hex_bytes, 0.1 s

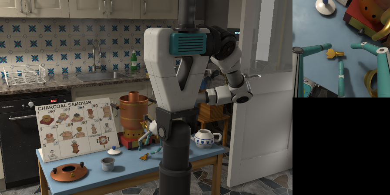R 5 643 1423, -34 85 40, 84 8 54, 59, tips 0 -36 200, 31 18 199, -31 18 200. Base. Camera 698, 0 25 97, 100 -1 0

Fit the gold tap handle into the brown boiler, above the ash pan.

7E97EF7EE801751777A8E800800800800800800800800800800800800
